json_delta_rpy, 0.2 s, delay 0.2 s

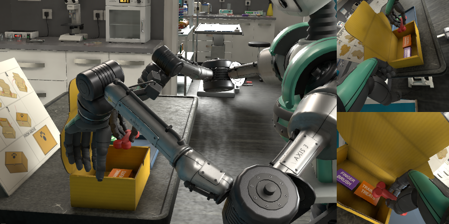R 494 -70 110, 0 1 -100, 100 1 0, 13, tips 16 30 125, 21 58 126, 4 58 125, -13 57 121, -28 54 109. L 487 226 134, 0 1 -100, -48 88 1, 41, tips 15 -19 125, 21 -75 125, 4 -75 126, -12 -76 121, -28 -78 109. Base. Camera 238 1121 484, 12 -96 -25, -99 -13 2

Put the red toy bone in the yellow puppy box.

{"right": {"position": {"x": -0.1, "y": 5.0, "z": -0.7}, "grip": 0.00}}
